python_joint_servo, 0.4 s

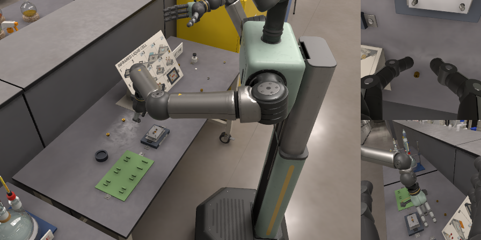R joints -14 44 69 134 -72 34 171, 401 -340 494, 66 74 -7, 74 -67 -5, 126, tips 0 -75 145, 23 74 147, 0 74 147, -23 74 147. L joints 79 -1 -95 68 -68 -10 44, 560 -123 95, 12 -20 -97, 40 91 -14, 21, tips 0 21 144, 23 -100 131, 0 -17 146, -23 -101 130. Torso joints 793. Base. Camera 284 1030 1146, 6 -74 -67, -100 -8 0
right.servo_j([-0.245, 0.772, 1.209, 2.333, -1.252, 0.600, 2.987])
right.gripper.move(0.126)
right.move_thumb(0.000, -0.075, 0.145)
right.move_index(0.023, 0.074, 0.147)
right.move_middle(0.000, 0.074, 0.147)
right.move_ring(-0.023, 0.074, 0.147)
left.servo_j([1.386, -0.019, -1.651, 1.191, -1.192, -0.182, 0.766])
left.gripper.move(0.021)
left.move_thumb(0.000, 0.021, 0.144)
left.move_index(0.023, -0.100, 0.131)
left.move_middle(0.000, -0.017, 0.146)
left.move_ring(-0.023, -0.101, 0.130)
torso.move(0.793)
base.move(0.000, 0.000, 0.000)

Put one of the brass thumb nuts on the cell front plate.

left.servo_j([1.277, -0.017, -1.487, 1.089, -1.141, -0.306, 1.246])
left.gripper.move(0.022)
left.move_thumb(0.000, 0.020, 0.145)
left.move_index(0.023, -0.102, 0.129)
left.move_middle(0.000, -0.019, 0.147)
left.move_ring(-0.023, -0.102, 0.129)
